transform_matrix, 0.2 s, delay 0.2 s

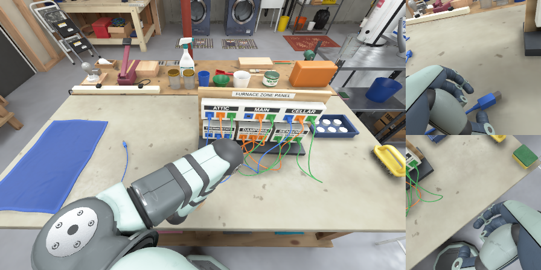R 464 -333 347, -20 80 -57, 58 -37 -72, 20, tips 14 17 90, 14 62 92, 5 37 62, -8 34 56. L 367 302 28, 52 -22 -83, -39 -92 0, 20, tips 14 -17 90, 14 -61 91, 5 -37 63, -8 -34 56. Base. Head 31 49. Camera 121 38 678, 56 34 -75, 52 -86 0
right matrix: 0.789 0.582 -0.198 0.464 0.476 -0.375 0.796 -0.333 0.389 -0.722 -0.572 0.347; gripper: 0.020; thumb: 0.014 0.017 0.090; index: 0.014 0.062 0.092; middle: 0.005 0.037 0.062; ring: -0.008 0.034 0.056
left matrix: 0.761 -0.388 0.520 0.367 -0.320 -0.922 -0.219 0.302 0.564 0.001 -0.826 0.028; gripper: 0.020; thumb: 0.014 -0.017 0.090; index: 0.014 -0.061 0.091; middle: 0.005 -0.037 0.063; ring: -0.008 -0.034 0.056
base: 0.000 0.000 0.000
head: 0.543 0.852

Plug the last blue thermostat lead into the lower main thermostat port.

right index: 0.014 0.061 0.092; middle: 0.005 0.037 0.061
left matrix: 0.761 -0.389 0.519 0.368 -0.321 -0.921 -0.219 0.303 0.564 0.000 -0.826 0.026; gripper: 0.017; thumb: 0.014 -0.018 0.090; index: 0.014 -0.059 0.091; middle: 0.005 -0.037 0.062
head: 0.541 0.852
